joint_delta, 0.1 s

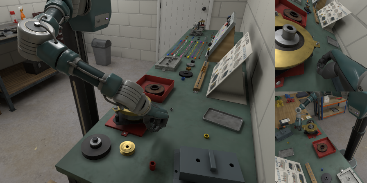R joints 63 66 -89 74 127 -44 -73, 537 -343 59, 1 2 -100, 54 84 2, 5, tips 15 36 124, 24 55 126, 6 56 125, -10 42 57, -21 41 52. Torso joints 826. Base. Camera 713 -849 534, -37 78 -51, 91 42 -2

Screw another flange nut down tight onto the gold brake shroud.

R549516507514501418475495t501510497i499495499m500495498r500500499l500500500
